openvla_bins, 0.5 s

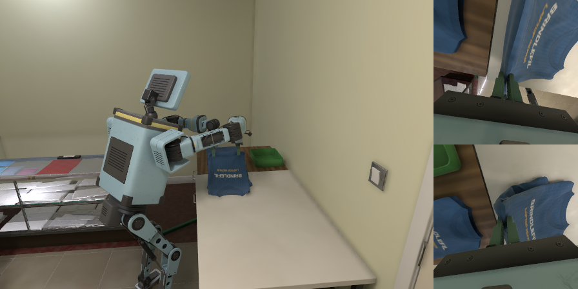R 148 58 1870, 8 94 34, 10 33 -94, 8. L -21 67 1855, 2 94 34, 10 33 -94, 8. Base. Camera 875, -1 -94 -34

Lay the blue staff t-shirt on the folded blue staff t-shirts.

128 128 128 128 128 128 18 128 128 128 128 128 128 18 158 162 128
